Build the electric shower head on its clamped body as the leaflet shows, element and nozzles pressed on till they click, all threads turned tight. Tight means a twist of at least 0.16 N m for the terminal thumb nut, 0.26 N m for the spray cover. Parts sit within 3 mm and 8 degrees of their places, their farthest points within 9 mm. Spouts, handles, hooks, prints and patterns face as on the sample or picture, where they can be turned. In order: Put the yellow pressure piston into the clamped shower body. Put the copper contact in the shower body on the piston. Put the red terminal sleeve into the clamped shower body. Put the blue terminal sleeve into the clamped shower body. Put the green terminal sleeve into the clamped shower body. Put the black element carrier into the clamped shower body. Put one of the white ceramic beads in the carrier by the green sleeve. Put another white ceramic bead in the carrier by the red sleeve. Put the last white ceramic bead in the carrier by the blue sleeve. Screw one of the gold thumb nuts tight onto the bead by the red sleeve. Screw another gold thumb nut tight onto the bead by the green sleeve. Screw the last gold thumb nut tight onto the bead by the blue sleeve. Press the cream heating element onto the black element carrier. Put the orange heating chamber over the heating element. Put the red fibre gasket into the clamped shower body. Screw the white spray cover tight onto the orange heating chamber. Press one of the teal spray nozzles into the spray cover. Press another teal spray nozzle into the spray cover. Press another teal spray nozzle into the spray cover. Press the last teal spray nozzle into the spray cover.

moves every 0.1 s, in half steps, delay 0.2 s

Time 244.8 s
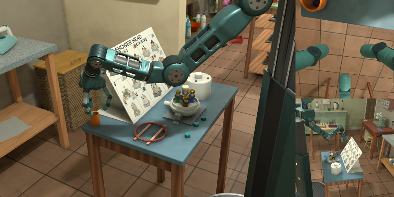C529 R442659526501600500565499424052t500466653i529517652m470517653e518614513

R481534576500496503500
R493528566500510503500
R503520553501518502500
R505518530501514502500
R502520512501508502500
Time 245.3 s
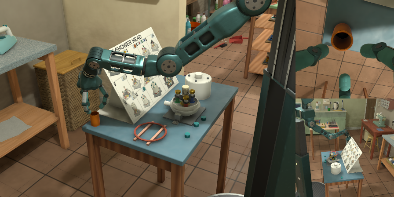C529 R438667544500600500565499424052t500466653i529517652m470517653e515611522

hold
hold
hold
hold
R500508500
R499518498
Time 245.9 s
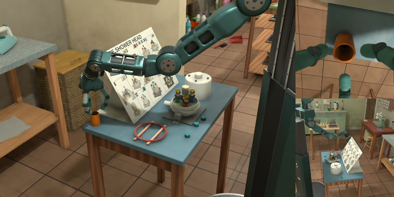C529 R438670546500600500562500422052t500466653i529517652m470517653e515610523

R499526498
R502530499
R500526500
R500518500
R500508500
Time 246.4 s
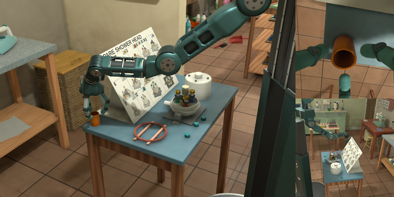C529 R438676546500600500562500422052t500466653i529517652m470517653e514610523

hold
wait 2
Rt500505500i496498500m505497500
hold
Rt500505500i496498500m505497500
Rt500505500i496498500m505497500
